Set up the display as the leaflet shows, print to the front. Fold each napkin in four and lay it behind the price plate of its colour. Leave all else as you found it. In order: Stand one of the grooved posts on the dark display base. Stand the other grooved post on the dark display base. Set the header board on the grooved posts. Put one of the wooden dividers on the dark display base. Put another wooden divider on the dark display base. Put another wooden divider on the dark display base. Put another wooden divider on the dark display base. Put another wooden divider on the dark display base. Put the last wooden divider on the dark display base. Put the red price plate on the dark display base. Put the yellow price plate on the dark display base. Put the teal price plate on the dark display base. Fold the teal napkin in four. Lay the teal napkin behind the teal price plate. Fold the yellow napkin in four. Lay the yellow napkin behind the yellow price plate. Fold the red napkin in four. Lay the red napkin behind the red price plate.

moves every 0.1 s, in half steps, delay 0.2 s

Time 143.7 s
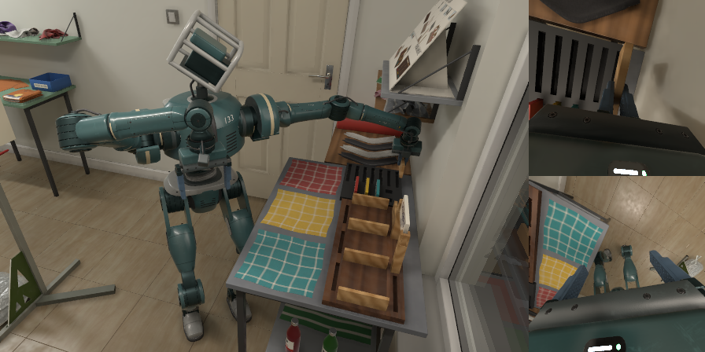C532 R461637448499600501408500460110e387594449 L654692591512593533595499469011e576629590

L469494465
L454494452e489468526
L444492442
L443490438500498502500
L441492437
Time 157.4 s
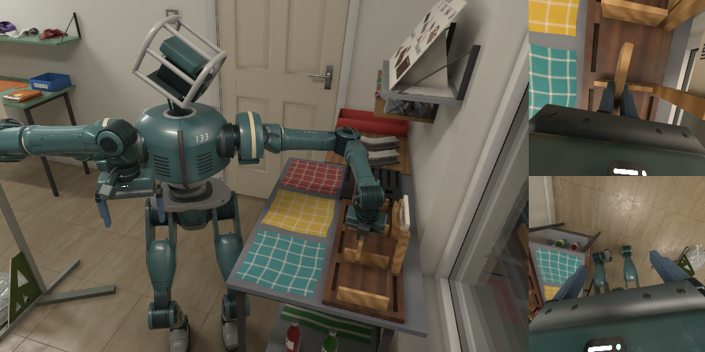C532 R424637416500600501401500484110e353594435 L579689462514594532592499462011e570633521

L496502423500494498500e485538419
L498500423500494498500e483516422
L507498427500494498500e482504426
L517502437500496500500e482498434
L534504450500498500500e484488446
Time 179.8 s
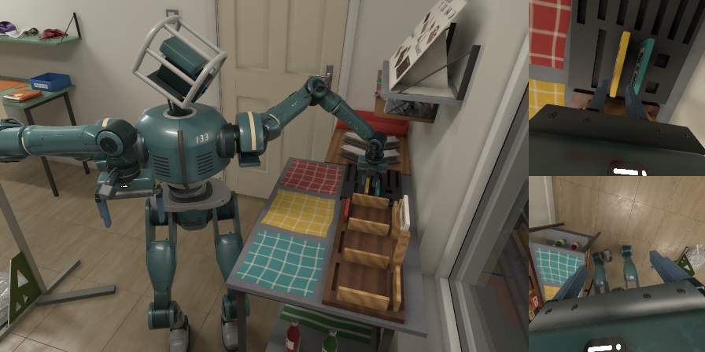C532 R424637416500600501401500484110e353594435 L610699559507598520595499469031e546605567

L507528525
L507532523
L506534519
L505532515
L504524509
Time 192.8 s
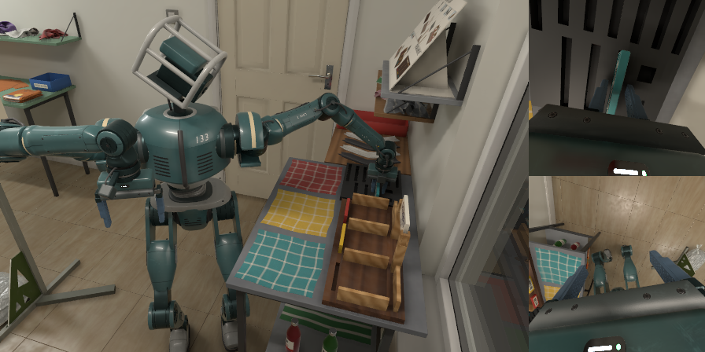C532 R424637416500600501401500484110e353594435 L623711564506598520595500469031e557616558

hold
L500500500500500500500
hold
hold
hold
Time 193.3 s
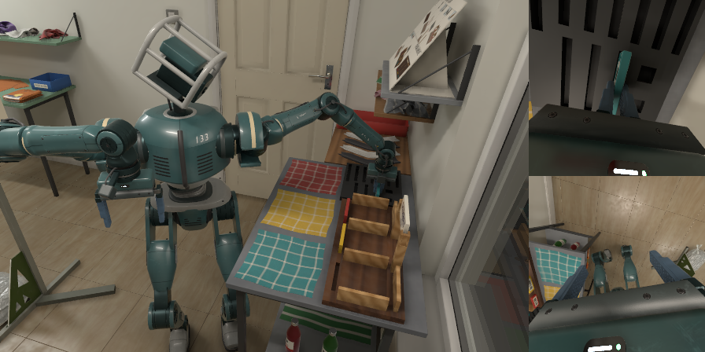C532 R424637416500600501401500484110e353594435 L623711564507598520595500469011e557616558

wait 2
L500494500
L500488500
L500474500
L500464500
L500458502
L498456500
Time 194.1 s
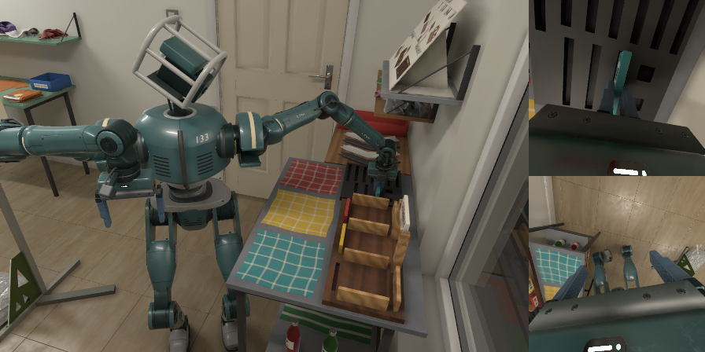C532 R424637416500600501401500484110e353594435 L623708564507598520595500469011e556614559

L497454503
L495456503
L495458503
L496460501
L498470500
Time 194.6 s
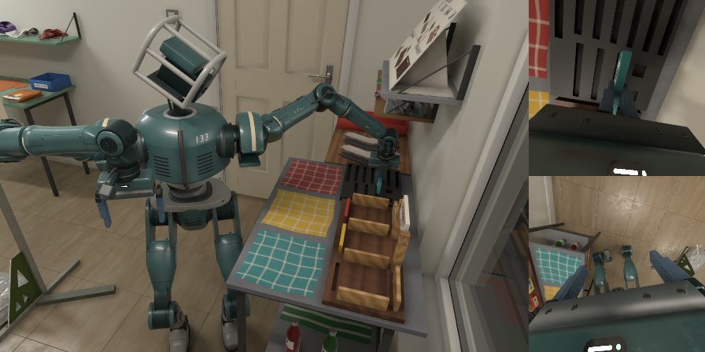C532 R424637416500600501401500484110e353594435 L623696564507598520595500469011e553608561

L498482500
L500492500
hold
L500500500
hold
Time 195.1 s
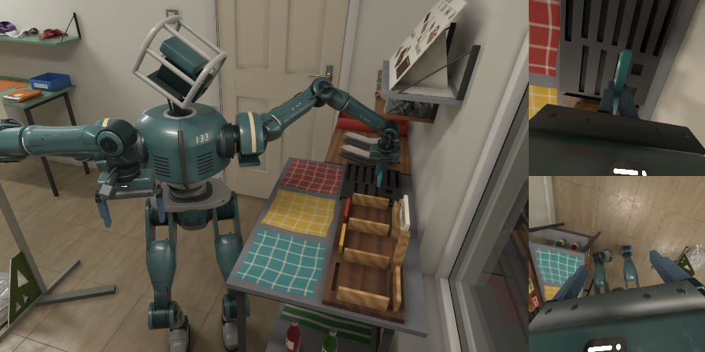C532 R424637416500600501401500484110e353594435 L622690564507598520595500469011e551604562

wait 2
L492500491
L479498480
L462498463
L448498450e479468507
L438498440
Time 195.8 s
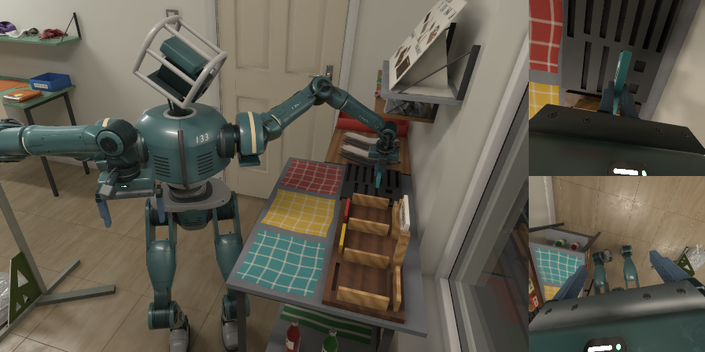C532 R424637416500600501401500484110e353594435 L619690561507598520595499469011e550602562

L435496436498500502500
L433498436
L435498436
L435498434
L435498434e491476488
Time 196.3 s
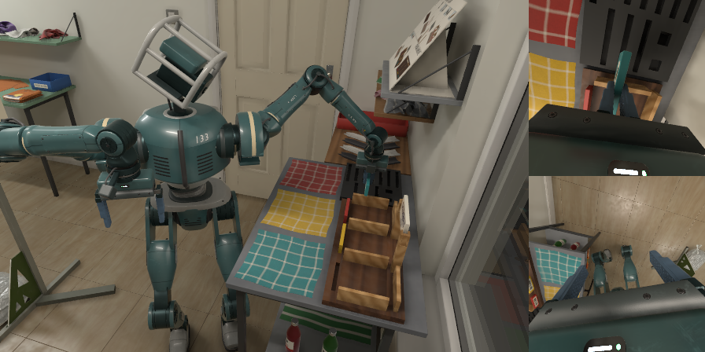C532 R424637416500600501401500484110e353594435 L603689545507598520595500468011e545593562

L440498431e499484486
L450498427500500502500e508490480
L459500421e519496472
L464500416e524502470
L467500413e528508468
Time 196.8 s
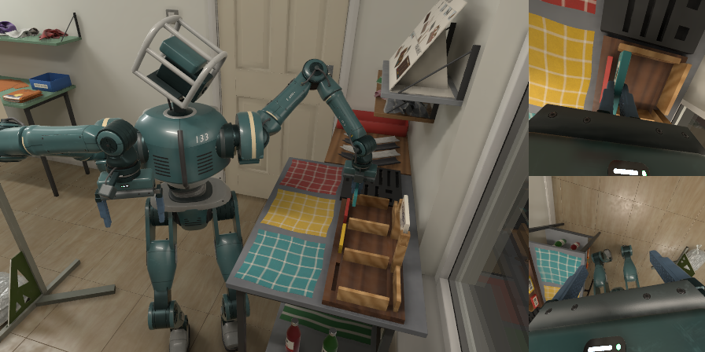C532 R424637416500600501401500484110e353594435 L588689527507598520595500468011e544587558

L467500413e532512467
L468500415e533518464
L468500415500500500500e535522464
L467502413
L468500415
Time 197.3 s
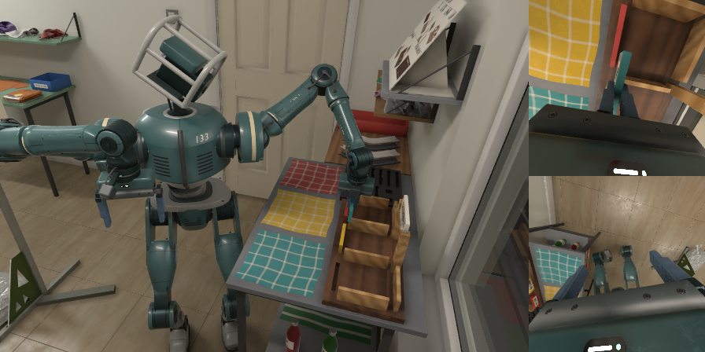C532 R424637416500600501401500484110e353593435 L579689504507598520595500468011e551589549

L468500415
L469500412
L470500414
L468500415
L468500415
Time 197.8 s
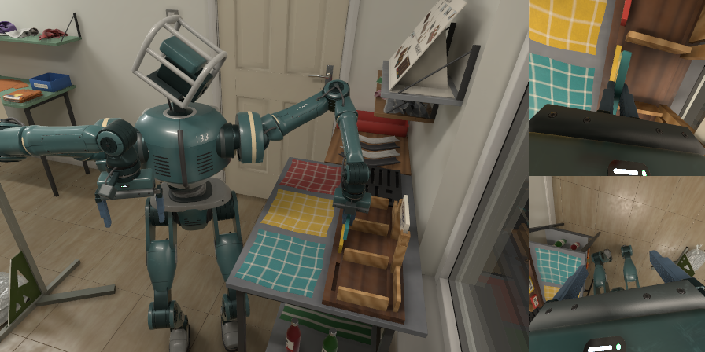C532 R424637416500600501401500484110e353594435 L571689481507598519595499468011e561599538

L467502413500502502500
L470502414
L470504416e504674423
L472514426e489628420
L475528440e486574433
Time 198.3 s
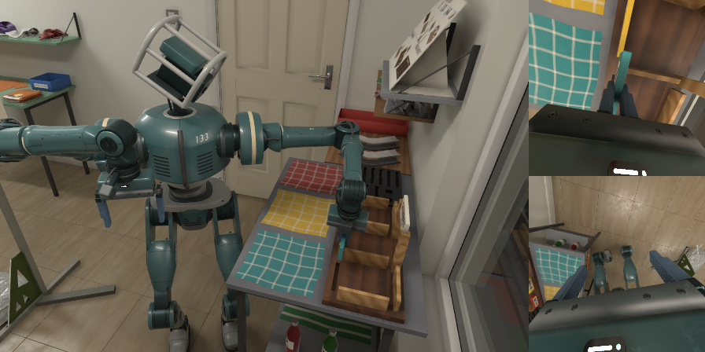C532 R424637416500600501401500484110e353594435 L563690459506598519595500469011e570629524

L485554466e491538465
L495568487e495518487
L502560498
L500540500
L500520500
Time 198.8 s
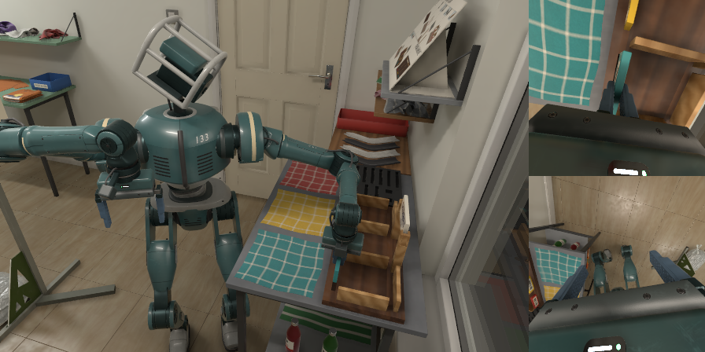C532 R424637416500600501401500484110e353594435 L559701448507598520595500469011e568649511

hold
hold
hold
L498500500502500498500
L498504498502498498500
L498508498
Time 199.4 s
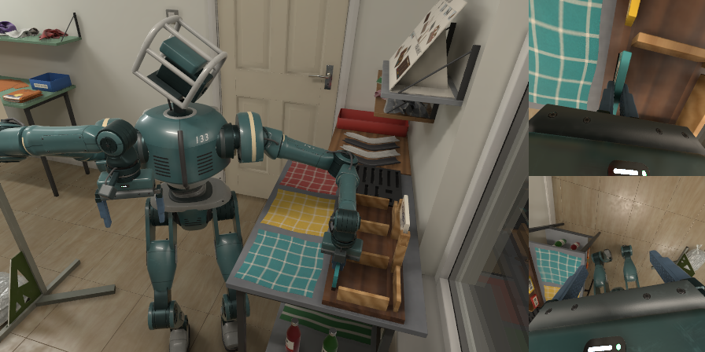C532 R424637416500600501401500484110e353594435 L559705448507598519595500468011e568650512

L500510500
L500510500
L502510500500500498500
L502508500
L500508500
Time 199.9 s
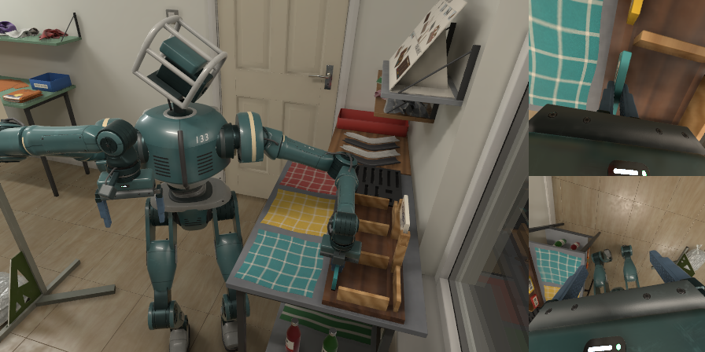C532 R424637416500600501401500484110e353594435 L559707448508598520595499469011e567651511

L498510500
L500510500
L500510500
L500508500
L500510500
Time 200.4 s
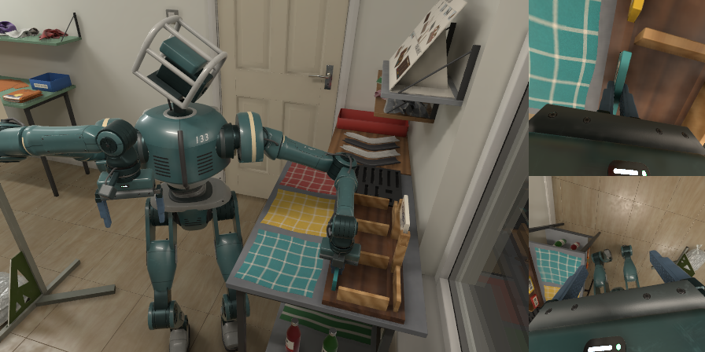C532 R424637416500600501401500484110e353594435 L559710448508598520595498469011e567652511

L500510500
L500510500
L500510500
L500500500
hold
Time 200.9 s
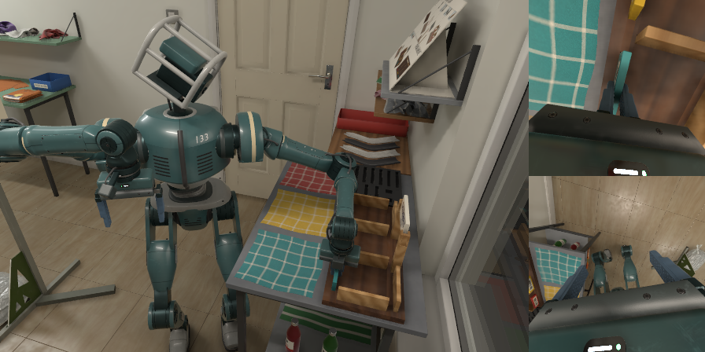C532 R423637416500600501401500484110e353594435 L559711448508598519595498469011e567652511

hold
hold
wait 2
L500500500500500500517
hold
hold
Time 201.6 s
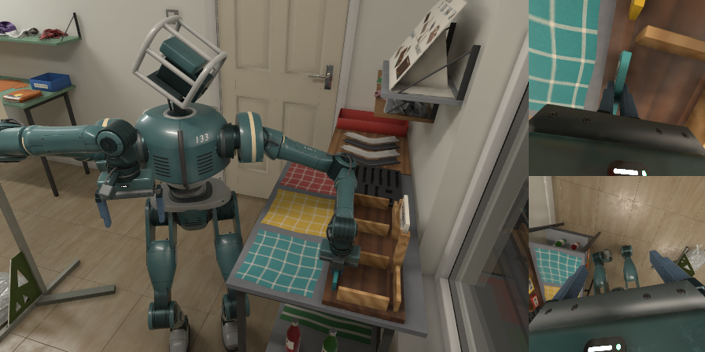C532 R424637416500600501401500484110e353594435 L559711448508598519595498469011e567652511

L500500500
hold
hold
L500488500
L500472500
L496450499500502500500
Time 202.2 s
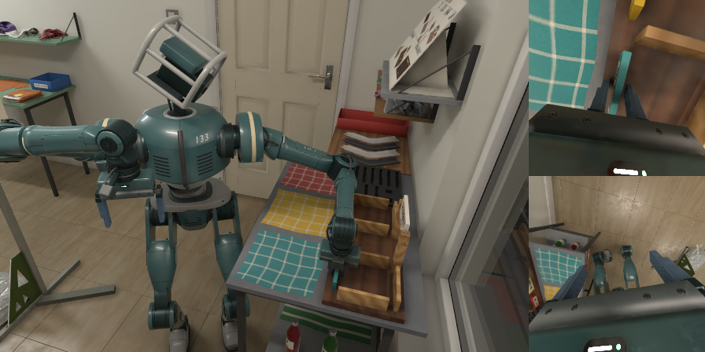C532 R424637416500600501401500484110e353594435 L559711448508598520595498469028e567652511

L491438498500504500504
L478440492500512502500
L461456490500520502503
L444474485500530502500e498496472
L433486484500534502500e496494464
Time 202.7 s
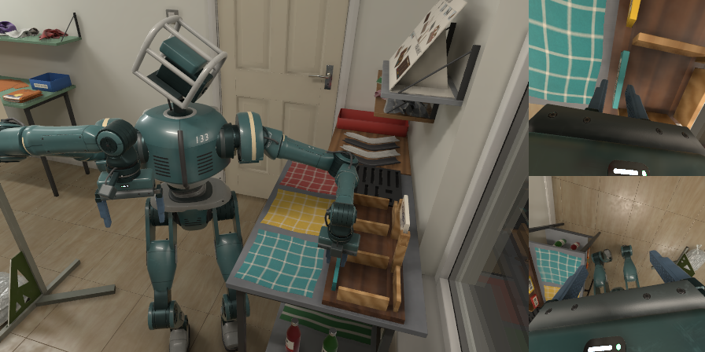C532 R424637416500600501401500484110e353594435 L556698447509598519593499464034e568650510

L431492482498536502500e496492464
L429494482498538502505e494496460
L428494480498538502500e490496455
L426492481498538502500e487496450
L426492481498538502500e487490448
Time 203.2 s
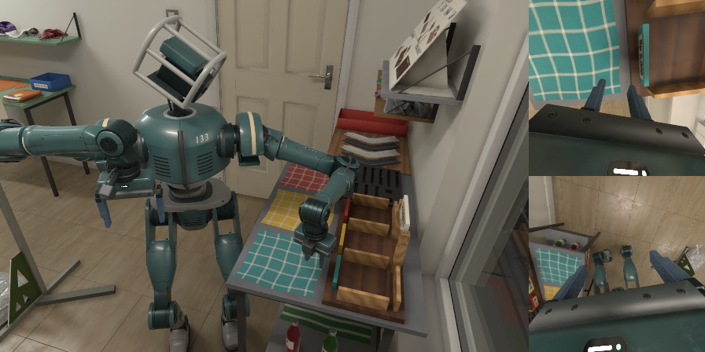C532 R424637416500600501401500484110e353594435 L538695442513598515577500436039e566649501

L428494480498536502505e484488446
L428494480498536502500e482482445
L428492480500536502500e480484443
L428492480500536502500e478484443
L428494480498538502505e474486444
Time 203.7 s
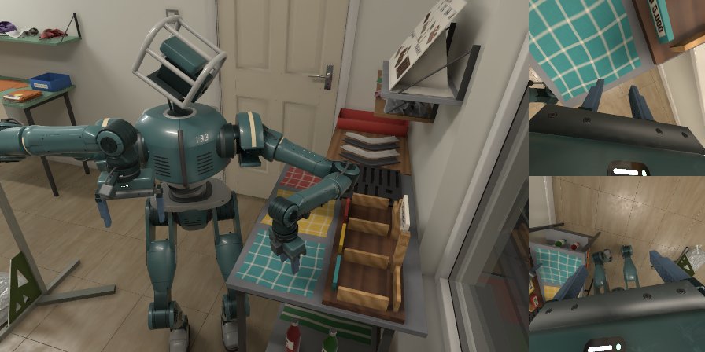C532 R424637416500600501401500484110e353594435 L519693437515598509551500414044e563646487

L430494480498536502500e472484447
L435492483498532502500e471478449
L450494488500524502500e478482462
L470496492500516502500
L487500495
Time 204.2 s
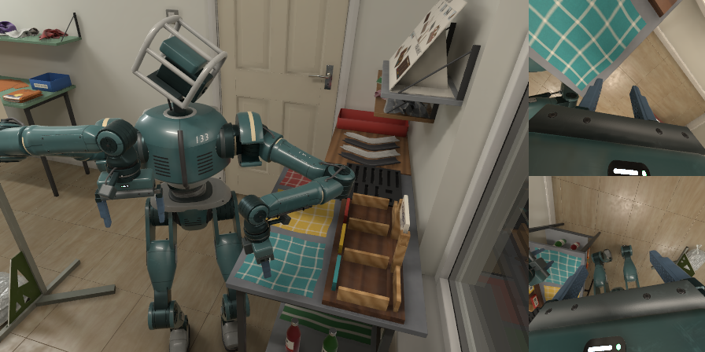C532 R424637416500600501401500484110e353594435 L501691432516599504522500402049e555642472

L496500499
hold
hold
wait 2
B500500505
B500500513
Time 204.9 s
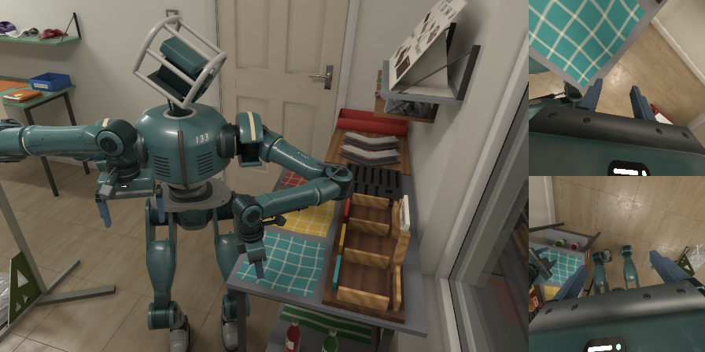C532 R424637416500600501401500484110e353594435 L498691431515599503517501401049e553641469

B500500522
B500500531
B499500540
B499500549
L500500500 B499500556
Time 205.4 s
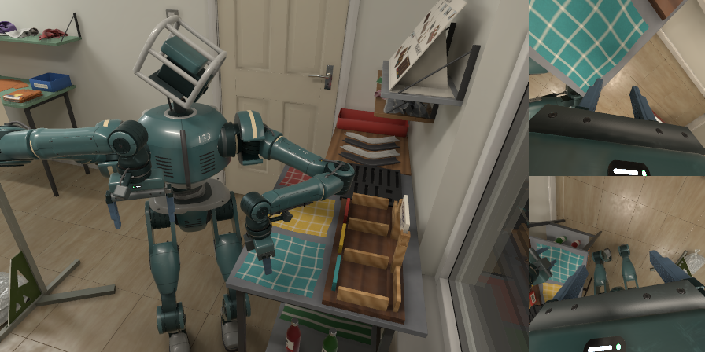C532 R431637415500600501403500477110e358594430 L504691436515599504524501403049e556641476

B500500562
B500500569
B500500575
B499500578
B499500581
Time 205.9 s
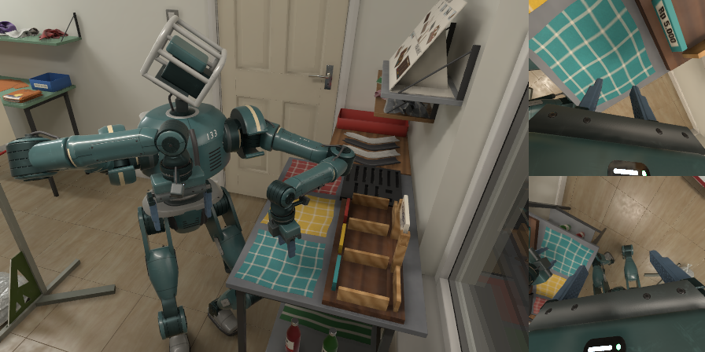C532 R454637417499600501410500456110e378594416 L521691454513599507545501411049e562641503

B499500584
B499500584
B499500585
B499500584
B499500582
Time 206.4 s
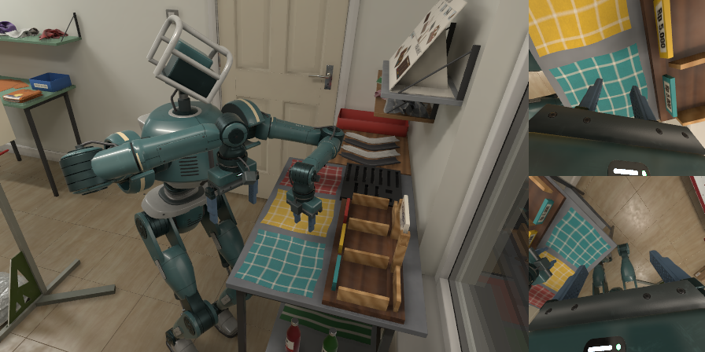C532 R484637429499600501428500431110e411594405 L537691483511599511570501428049e562641542

B499500578
B500500574
B500500568
B500500563
B499500557
